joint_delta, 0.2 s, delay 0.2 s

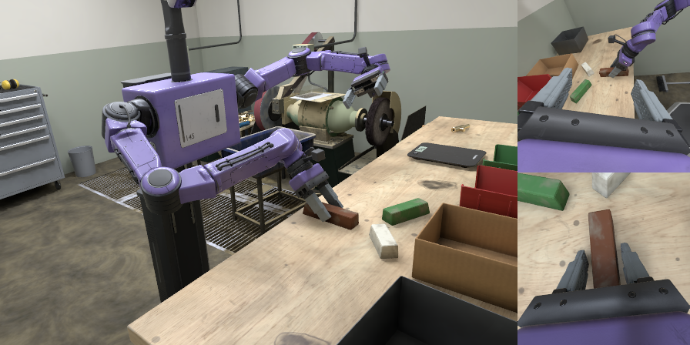R joints 64 19 107 96 -5 102 38, 598 -7 25, 67 1 -74, 1 -100 0, 52. L joints 147 72 33 92 19 -75 90, 532 282 260, 24 -93 -29, -90 -10 -43, 94. Torso joints 737. Camera 1071 -793 503, -62 69 -37, 76 65 -7

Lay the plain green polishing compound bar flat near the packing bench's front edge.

R520497510499521505476542
